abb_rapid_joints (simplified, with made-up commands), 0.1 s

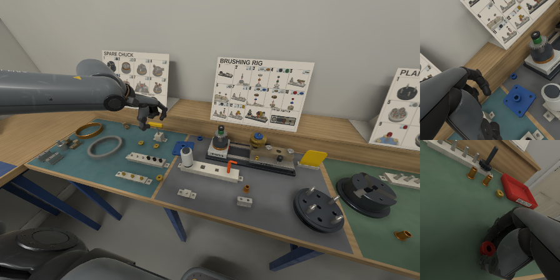R joints 75 106 -124 66 152 -23 -30, 368 -791 877, -1 0 -100, 87 -49 -1, 19, tips 17 30 122, 25 67 124, 6 65 123, -13 40 64. L joints 23 129 -21 131 105 -37 28, 500 339 1088, 0 1 -100, -98 18 0, 29, tips 17 -15 108, 27 -77 109, 6 -44 75, -13 -40 67. Torso joints 638. Base. Head 15 42. Camera 131 22 1400, 72 19 -67, 26 -97 0
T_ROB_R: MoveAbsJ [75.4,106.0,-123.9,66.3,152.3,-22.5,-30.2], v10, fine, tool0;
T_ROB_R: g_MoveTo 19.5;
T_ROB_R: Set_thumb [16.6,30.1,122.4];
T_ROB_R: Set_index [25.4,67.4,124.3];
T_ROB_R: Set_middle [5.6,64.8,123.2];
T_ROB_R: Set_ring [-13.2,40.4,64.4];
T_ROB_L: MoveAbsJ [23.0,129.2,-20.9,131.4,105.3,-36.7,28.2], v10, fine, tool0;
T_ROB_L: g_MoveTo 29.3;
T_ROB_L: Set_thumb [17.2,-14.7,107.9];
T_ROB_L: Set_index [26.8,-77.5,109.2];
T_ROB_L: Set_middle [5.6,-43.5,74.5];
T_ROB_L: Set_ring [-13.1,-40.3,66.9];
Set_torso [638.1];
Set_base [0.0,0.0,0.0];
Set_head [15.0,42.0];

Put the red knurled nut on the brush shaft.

T_ROB_R: MoveAbsJ [75.5,106.1,-123.9,66.4,152.1,-22.5,-30.1], v10, fine, tool0;
T_ROB_R: g_MoveTo 4.4;
T_ROB_R: Set_thumb [18.7,51.1,114.7];
T_ROB_R: Set_index [24.4,54.3,120.7];
T_ROB_R: Set_middle [5.6,55.2,119.5];
T_ROB_R: Set_ring [-13.2,40.4,61.4];
T_ROB_L: MoveAbsJ [23.0,129.3,-20.9,131.4,105.3,-36.6,28.1], v10, fine, tool0;
T_ROB_L: g_MoveTo 29.8;
T_ROB_L: Set_index [26.3,-78.2,109.2];
T_ROB_L: Set_middle [5.6,-43.7,74.2];
T_ROB_L: Set_ring [-13.1,-40.3,67.0];
